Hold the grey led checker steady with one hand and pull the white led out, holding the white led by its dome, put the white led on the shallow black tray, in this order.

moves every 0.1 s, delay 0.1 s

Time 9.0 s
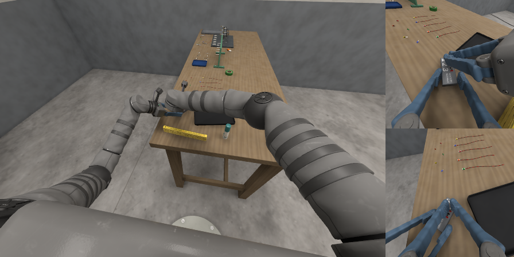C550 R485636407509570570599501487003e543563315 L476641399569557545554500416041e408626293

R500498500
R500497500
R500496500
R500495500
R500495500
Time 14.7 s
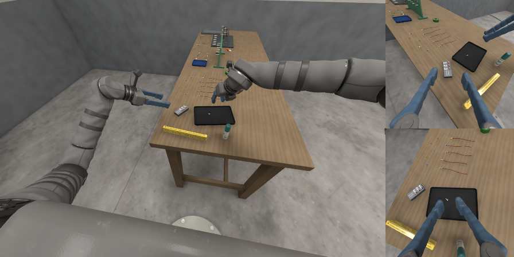C550 R528610388487582556597500523032e602538303 L461613389569557545554501416066e391617292

hold
hold
hold
hold
hold
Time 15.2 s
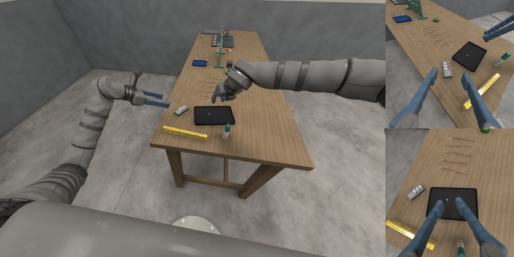C550 R528610388487582556597500523032e602538303 L461613389569557545554501416066e391617292

done
